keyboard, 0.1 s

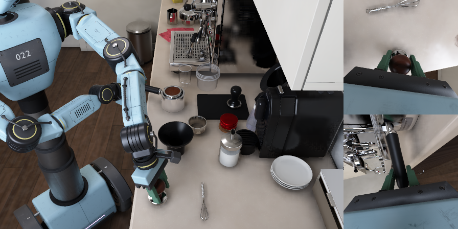R -133 763 1028, 65 35 68, -14 93 -35, 31. L -44 769 522, 26 96 -13, -41 -1 -91, 48. Camera 1721, -1 67 75, 100 2 0

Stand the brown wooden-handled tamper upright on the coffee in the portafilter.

R> z21 L> r16 x10
